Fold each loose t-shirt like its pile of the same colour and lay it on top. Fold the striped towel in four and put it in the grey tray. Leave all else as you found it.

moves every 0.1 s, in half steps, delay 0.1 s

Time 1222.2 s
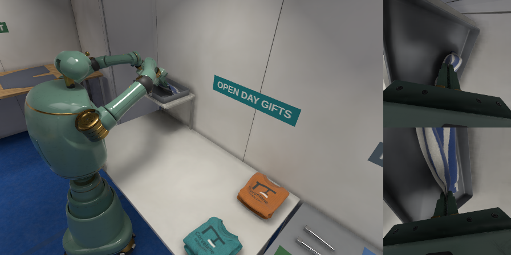C534 R465659599544580541559440555005e447615504 L436660631544580541559440554003e342631613

R473538477486500516500 L473538477484500516500
R475534479486500514500 L475534479486500516500
R480528482488500514500 L480528484490500513500
R484520488491500509500 L486520488491500509500
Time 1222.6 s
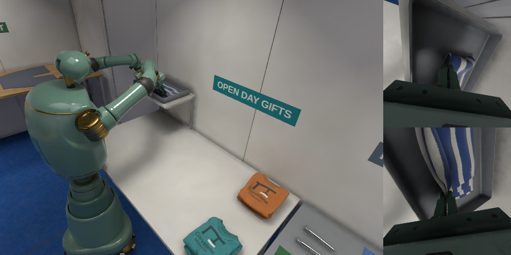C534 R459667595534588532565453560005e447617505 L431668626534589531565454561003e341631613

R491510491495500505500 L493510493
L498502496498500502500
hold
hold
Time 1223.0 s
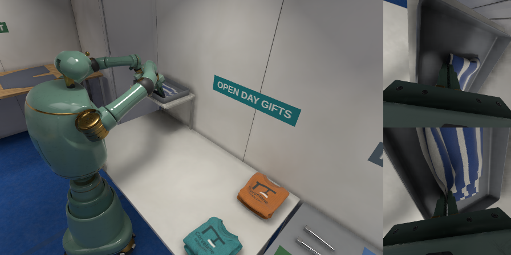C534 R458669594532590529566457562005e447618505 L430670625531591529566458562003e341632613

R498502498500500500514 L498502496500500500514
R496504497500500500517 L493504495500500500519
R493504493 L491504495
R493500493500500500504 L493502493500500500504
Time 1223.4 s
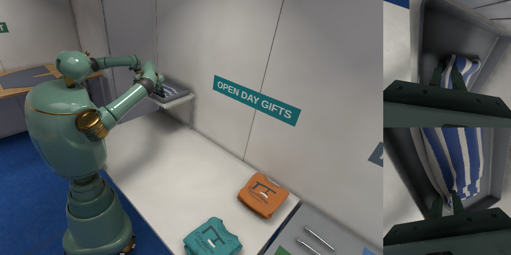C534 R457670593531590529566457562022e448618505 L429671625531591529566458562022e341632613

R493496493 L493496491
R491490491 L491490493
R489482491 L489484491
R487476492 L489478489
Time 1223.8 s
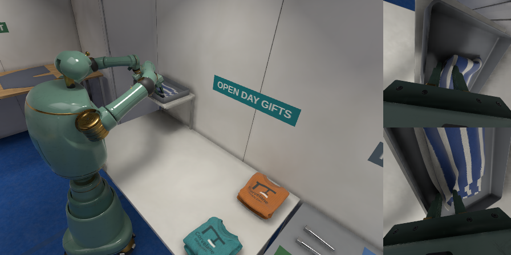C534 R456669592532590529566457562026e448617504 L427670623531591529566458562026e339632614

R491470491 L491470491
R493464493 L493464495
R498460496 L496458497
R500460500 L500458498
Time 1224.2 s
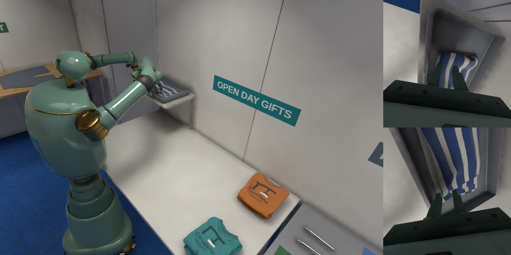C534 R454662590531590529566457562026e448613502 L426664622531591529566458562026e338629614

R500474500 L500474500
hold
L500498500
hold
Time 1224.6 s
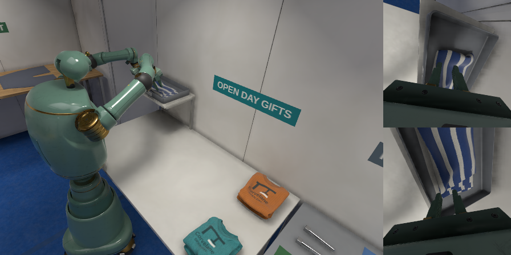C534 R454658590531590529566457562026e446611502 L426659622531591529566458562026e339626613

R500498500502500500503 L500498498500502500503
R504494501 L502496504502502498500
R509492505502502498491 L507492509503500496491
R516488512503502494500 L512488517505500493500
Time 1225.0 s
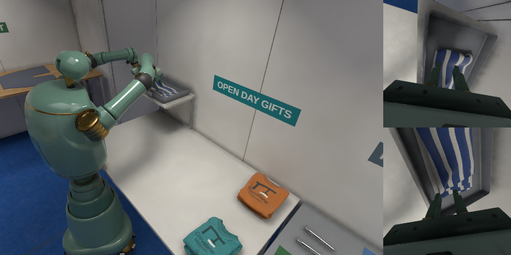C534 R455657591532590530566457561029e447611502 L426659623532590529566457561029e339626613

R522482517507500491487 L517484522505500491491
R526480517507502491500 L519480524507502491500
R526482517507502491500 L521480522507502491500
R520484514505500491500 L516484516505502491500
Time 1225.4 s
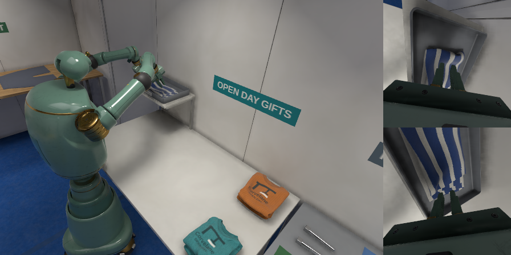C534 R460654594537587533564451558016e445611504 L430655627537587532564450559016e340626613

R513490508503500494500 L510488513503500494500
R506494503
R502496500502500500503 L500496500502500500503
hold
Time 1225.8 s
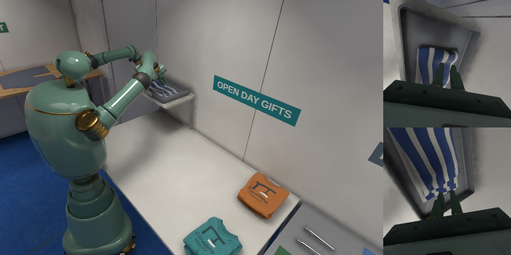C534 R462652596540585534562447557016e443611505 L432654630540585534563447557016e341627613

R500498498500500500496
R498500500 L500500500500500500495
R498500500
R500500498500500500505
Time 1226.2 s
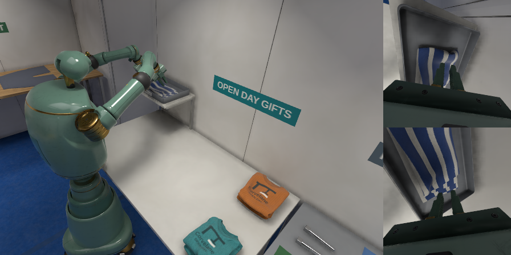C534 R462652596540585534563447557019e444611505 L432654630540585534563447557014e341627613

R500498498 L498498498
hold
R498498498 L500498500
R499494488 L508498499500500498503
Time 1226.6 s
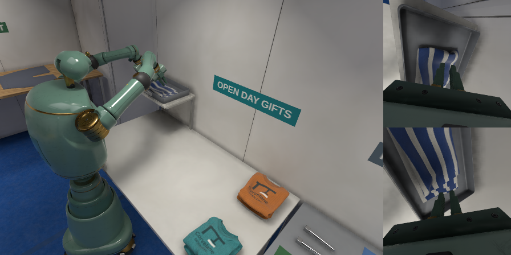C534 R462652596540585534563447557014e444611505 L432653630540585534563447557014e341627613

R501490474500502500507 L518498500500500496495
R503484459 L528498499500500496500
R502480449500502502512 L536500498500500496500
R501478443 L542500499501500494500
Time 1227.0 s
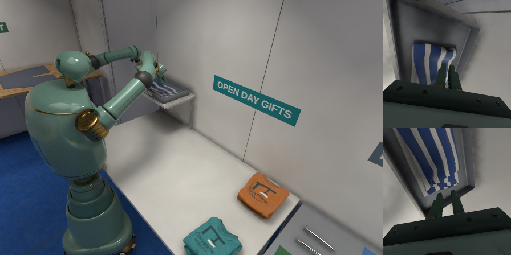C534 R462650590541585534563447557026e447608500 L437653630542584534562446557007e344627612

R502482437500502502504 L546498496501500494492
R502484435498504502500 L546498494499500492500
R500486436499504504509 L547498492499500492500
R498492436 L549500492499498492500
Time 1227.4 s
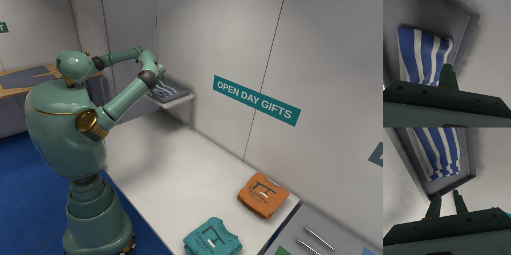C534 R463646577540585534565448555039e454602488 L447654629546582534559444558000e351628609

R500494434498500502509 L551504488499498492500
R500496432496500502500e527494444 L552508483499500490500
R498496432496500502509 L554512481499500490500
R496496432497500504500 L554514481499500490500
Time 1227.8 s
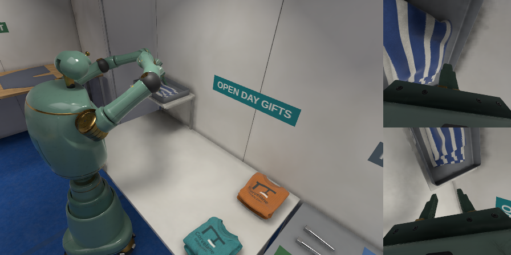C534 R463645563539586533566449556057e460599476 L458655627551580533555441559000e360629606

R496496432497500504509 L552518481497500490500
R498498434 L548518482497500490500
R498500434496502502510 L546520482499498490500
R498500432496502502500 L541520487499498492500
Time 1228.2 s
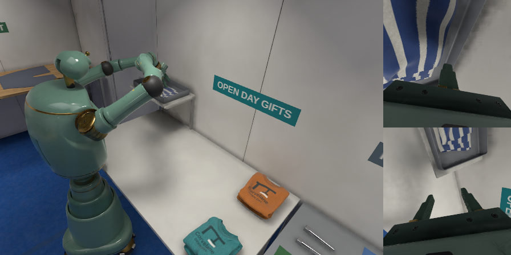C534 R462645549537587532567451556076e464598463 L469659623555577532551439560000e368632601

R498502434497500504511 L535520490499500494500
R500508434495500505500 L529520492
R500512436495500505509 L525524493
R499516440 L521524493
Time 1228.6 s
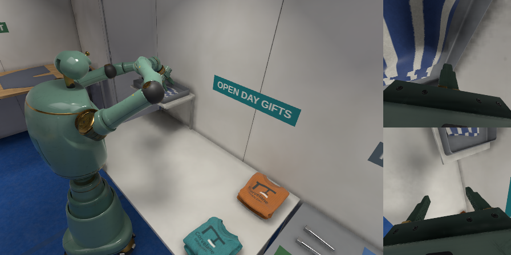C534 R462646535535589530568454557096e466599451 L476664621558576531549437561000e374635596

R499518444497500504504 L518522496
R500514454 L512520497
R500510468496500502500 L506514499
R498506484 L502506500
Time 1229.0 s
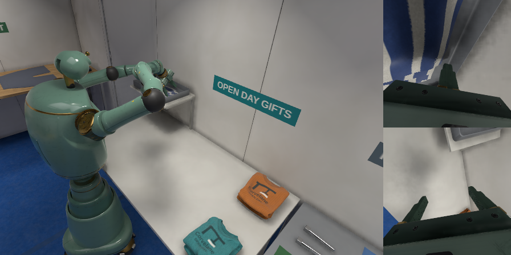C534 R462649524533590529569457558100e468602440 L480669620558575531549437560000e377637593

hold
hold
hold
L500500500
L504504500
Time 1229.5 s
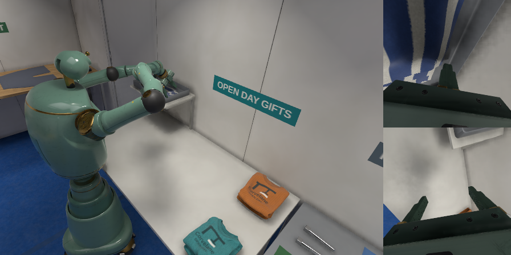C534 R462650523532591527569458559100e468603439 L480669620558575532549437560000e378638593

L506508499
L506508499
R500498498 L504506501
L504508500
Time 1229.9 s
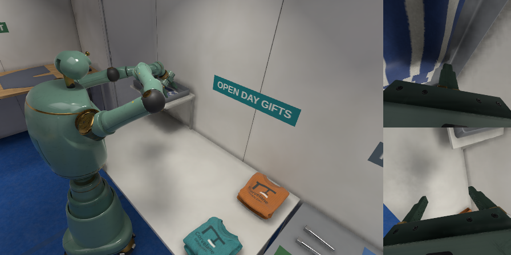C534 R462650523532591527569458559100e468603439 L481671621558575532549437560000e379638592

L504508500
L504508500
L502508502
L502508500498500500500
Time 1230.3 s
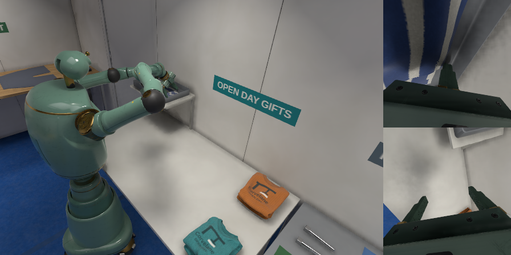C534 R462650523532591527569458559100e468603439 L483673621558575532549437560000e380639590

L502508500
L498498500500500500500
hold
L500500500
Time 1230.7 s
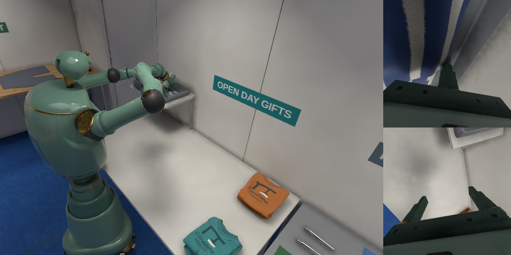C534 R462650523532591527569458559100e468603439 L482673621558575531549437561000e380640590

hold
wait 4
L500500498
L501500496
L503500492
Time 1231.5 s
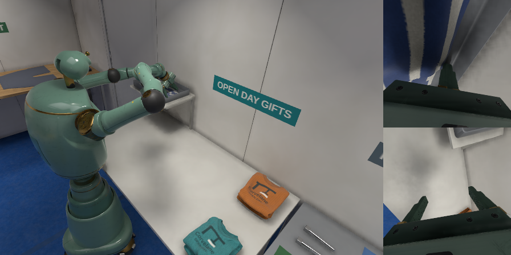C534 R462650523532591527569458559100e468603439 L483673621558575531549437561000e380640590

L505502489
L507502489
L505500489
L504500487
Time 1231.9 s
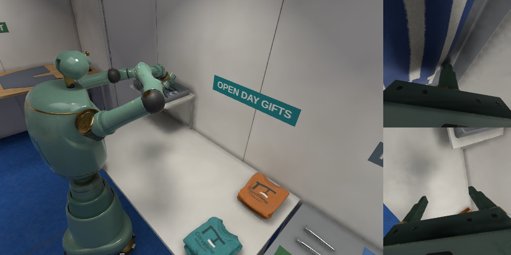C534 R462650523532591527569458559100e468603439 L483673619558575532549437561000e381640589

L505502489
L505500489
L505500489
L507502489
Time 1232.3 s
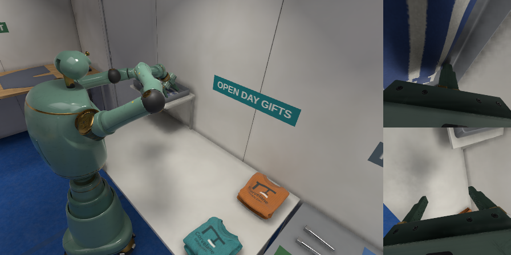C534 R462650523532591527569458559100e468603439 L484673617558575532549437561000e382639588

L507500489
L504500487
hold
hold
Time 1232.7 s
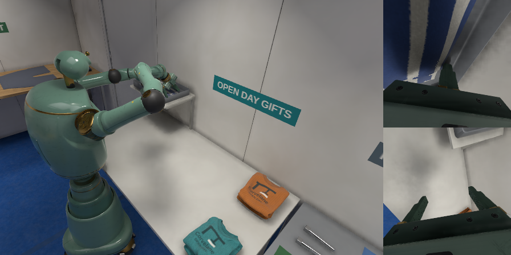C534 R462650523532591527569458559100e468603439 L486673615558575531549437561000e383639587

hold
L498488498
L496476499500500500514
L490464499500500502508
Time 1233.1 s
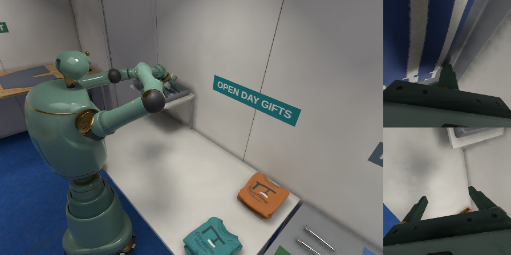C534 R462650523532591527569458559100e468603439 L486672615558575531549437561000e383639587

L482458498499500504512
L474452501499502506500
L466452504501502508512
L457454507501502510500
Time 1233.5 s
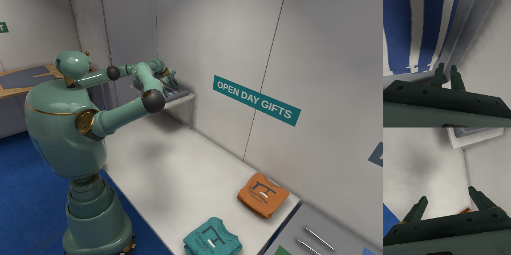C534 R462650523532591527569458559100e468603439 L481663615555577530551439561029e381635589

L450456506499502510512
L449458508499502510500
L448460506499502510514
L448464504499502510500
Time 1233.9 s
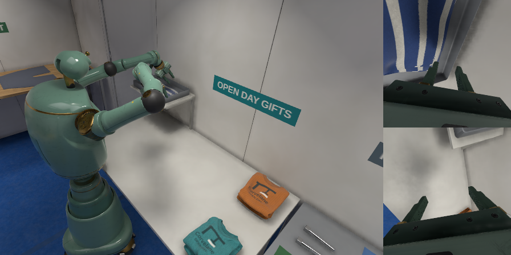C534 R462650523532591527569458559100e468603439 L471654617550581530556443560055e375630594

L448466500501502510513
L447468498501502512500
L447468496501502512514
Re500500500 L445468495501500510500e468472516
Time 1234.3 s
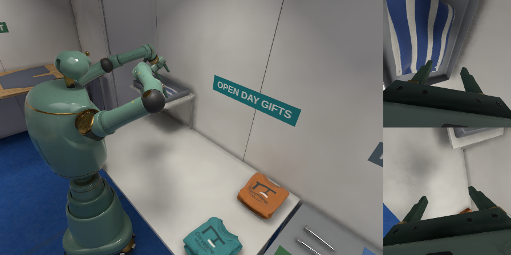C534 R462650523532591527569458559100e468603439 L460647617545584530561447558081e369626598

L443470493501500510511e466472516
Re498496500 L445474493499502510500e467476514
L449478492499502510506
L459486493501500510500
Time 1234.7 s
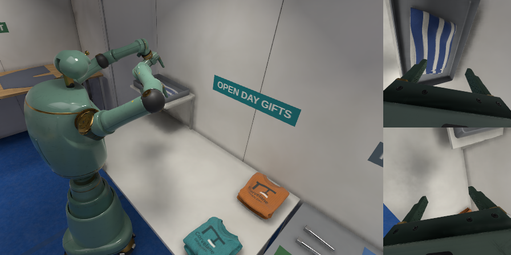C534 R462650523532591527569458559100e468602439 L449641615539587530565451558100e361621602

L469488494501500506500
L483494496
hold
L498500500500500502500
